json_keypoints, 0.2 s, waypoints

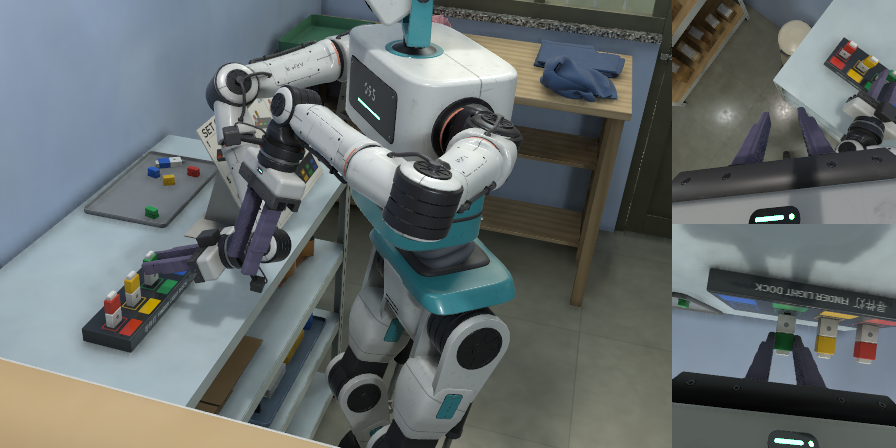R 525 -122 82, 73 -57 -36, 62 79 0, 29. L 424 170 252, 34 4 -94, 12 -99 0, 46. Base. Camera 708 1246 962, -33 -80 -50, -93 35 4
{"right": {"points": [436.9, -53.1, 125.4, 510.0, -141.2, 82.1, 540.0, -102.8, 82.0]}, "left": {"points": [383.8, 165.4, 365.1, 428.3, 137.3, 252.3, 420.2, 202.5, 252.0]}, "base": [0.0, 0.0, 0.000]}

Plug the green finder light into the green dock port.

{"right": {"points": [437.2, -54.7, 115.5, 513.1, -138.0, 70.3, 536.3, -108.2, 70.1]}, "left": {"points": [385.1, 165.0, 364.4, 429.4, 136.9, 251.6, 421.3, 202.2, 251.3]}, "base": [-0.1, 0.0, 0.000]}
